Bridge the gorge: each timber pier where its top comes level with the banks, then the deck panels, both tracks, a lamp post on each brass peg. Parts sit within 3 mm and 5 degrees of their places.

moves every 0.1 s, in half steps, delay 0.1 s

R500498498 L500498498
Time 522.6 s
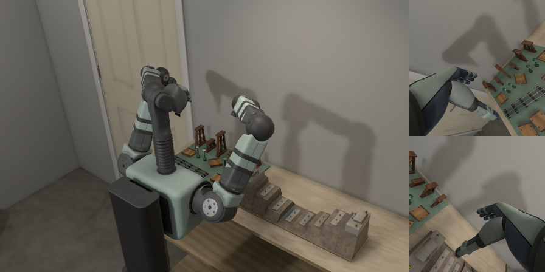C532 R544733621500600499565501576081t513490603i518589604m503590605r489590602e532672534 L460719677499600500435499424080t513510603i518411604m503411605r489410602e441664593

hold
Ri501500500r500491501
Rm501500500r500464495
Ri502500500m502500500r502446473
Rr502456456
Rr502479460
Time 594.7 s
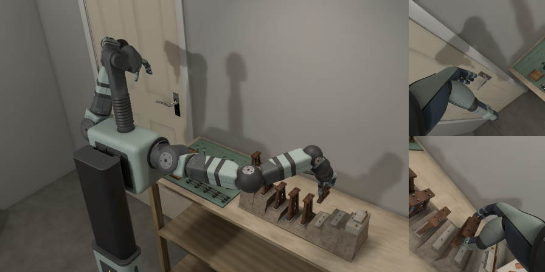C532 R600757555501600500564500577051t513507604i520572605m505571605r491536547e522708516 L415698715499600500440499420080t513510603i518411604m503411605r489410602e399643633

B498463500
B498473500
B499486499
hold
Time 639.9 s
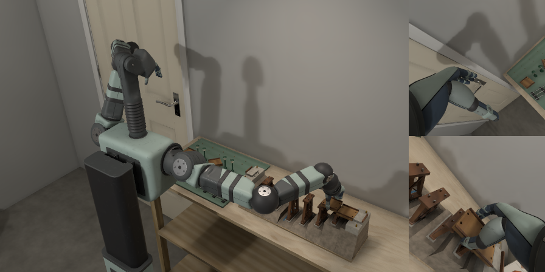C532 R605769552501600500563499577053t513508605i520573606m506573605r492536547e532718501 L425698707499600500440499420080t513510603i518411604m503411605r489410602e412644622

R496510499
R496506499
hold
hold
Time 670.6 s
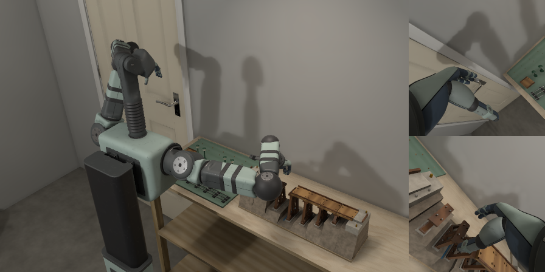C532 R559765591502600499568499574072t513497605i520581606m505582605r492534555e535708505 L425698707499600500440499420080t513510603i518411604m503411605r489410602e412644622

R400496564502508502500
R399492560502506502500e509412624
R397490559502506502500e493418642
R394492555500506502500e475420655
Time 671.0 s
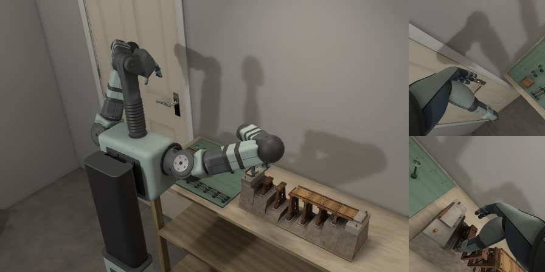C532 R538764605501600500571500570072t513497605i520581606m505582605r492534555e539687527 L425698707499600500440499420080t513510603i518411604m503411605r489410602e412643622

R392490553500508500500e454426664
R392500549502508500500
R393516547502508502500
R400540540e408486654
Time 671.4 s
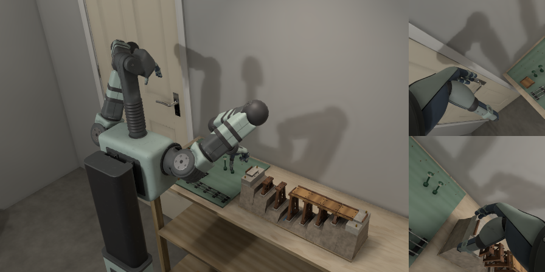C532 R516764616501600500575500566072t513497605i520581606m505582605r492534555e531672561 L425698707499600500440499420080t513510603i518411604m503411605r489410602e412644621

R414564532500504502500e403512645
R423580525500506502500e409546630
R430588522e411564613
R432588519500504500500
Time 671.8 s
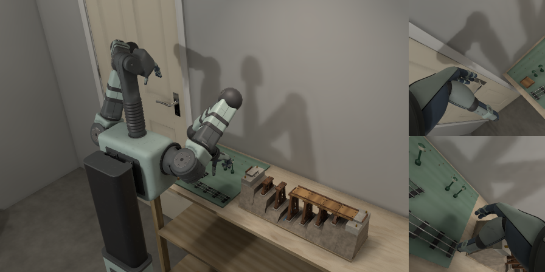C532 R499779623500600499577501563072t513497605i520581606m505582605r492534555e512674592 L425698707499600500440499420080t513510603i518411604m503411605r489410602e412643621

R434588517500504500500
R441576514
R455558512502502500500
R475534506
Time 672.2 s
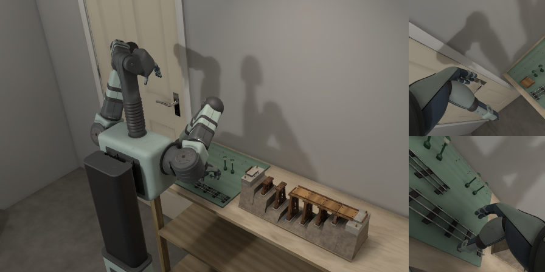C532 R486796627500600499579501562072t513497605i520581606m505582605r492534555e495691609 L425698707499600500440499420080t513510603i518411604m503411605r489410602e412643621

R490514499
hold
hold
hold
